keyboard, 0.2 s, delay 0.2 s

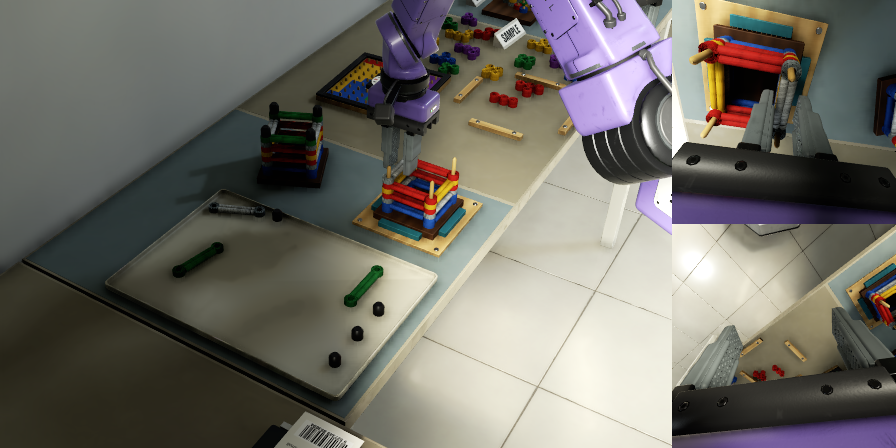R 387 581 1132, 0 100 0, -88 0 -48, 94. L 97 755 1114, 0 100 0, -84 0 54, 23. Base. Camera 1622, 0 62 79, 100 0 0

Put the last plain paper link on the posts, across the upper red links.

L> a1 r14 s1
